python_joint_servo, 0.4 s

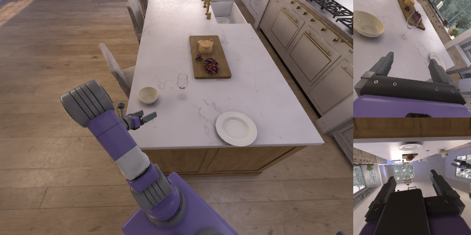R joints 58 21 -5 113 51 79 22, 325 -360 1169, 53 77 -35, -84 53 -9, 94. L joints 79 13 -7 134 92 65 43, 258 490 1147, 91 5 -41, 24 -87 44, 94. Torso joints 388. Camera 22 49 1816, 41 38 -83, 69 -73 0
right.servo_j([1.016, 0.370, -0.093, 1.977, 0.890, 1.387, 0.386])
right.gripper.move(0.094)
left.servo_j([1.375, 0.222, -0.122, 2.339, 1.597, 1.132, 0.754])
left.gripper.move(0.094)
torso.move(0.388)

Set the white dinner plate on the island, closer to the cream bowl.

right.servo_j([0.998, 0.375, -0.076, 2.003, 0.921, 1.332, 0.339])
right.gripper.move(0.054)
